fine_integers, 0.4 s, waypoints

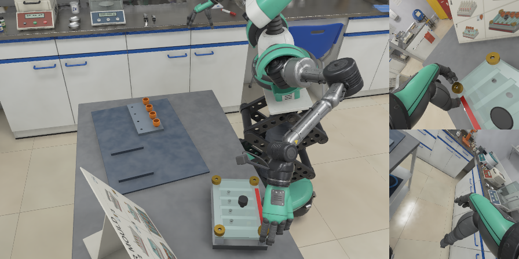R 389 -308 207, 0 0 -100, 100 0 0, 96, tips 15 -12 123, 21 106 124, 4 106 125, -13 107 122, -28 104 102. L 199 806 71, 0 0 -100, -12 -99 0, 42, tips 8 -17 124, 23 -75 126, 7 -74 125, -10 -40 66, -21 -39 60. Base. Camera 399 1368 844, 0 -79 -61, -100 -2 3
38893,-30774,20719,22211,22201,-8,9600,1497,-1204,12306,2111,10565,12424,396,10633,12532,-1253,10668,12163,-2813,10436,10223,19906,80584,7071,-31336,1874,-12,4244,846,-1708,12410,2337,-7462,12585,668,-7440,12529,-961,-4043,6602,-2108,-3879,5955,0,0,0

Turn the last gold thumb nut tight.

38981,-30839,20660,22218,22206,-11,9600,1492,-1200,12307,2112,10562,12425,393,10631,12533,-1256,10666,12164,-2815,10434,10224,20106,80742,7180,-31224,1585,-98,3877,2121,-2136,12390,2333,-7458,12587,670,-7432,12530,-964,-4041,6603,-2086,-3889,5960,19,-22,-7
